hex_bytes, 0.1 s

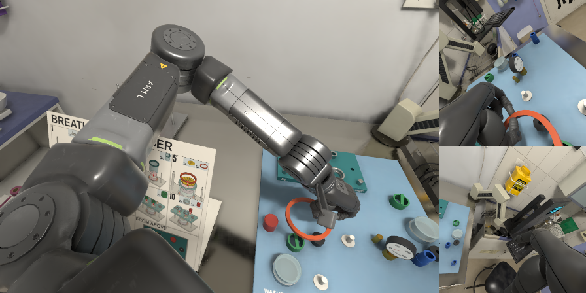R 536 69 -55, 0 100 0, 66 0 75, 96, tips 15 -12 123, 21 106 124, 4 106 125, -13 107 122, -28 104 102. L 259 479 232, 1 100 0, -100 1 4, 0, tips 18 -36 106, 19 -54 108, 6 -45 62, -10 -42 56, -22 -42 50. Base. Head 41 45. Camera 552, 0 71 71, 100 0 0

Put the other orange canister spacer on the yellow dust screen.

7F97FF80280080080000080080080080080080080080080080080080080080080071B8C27D3802801790FEB800800800800800800800800800800800800800800800800800800800800
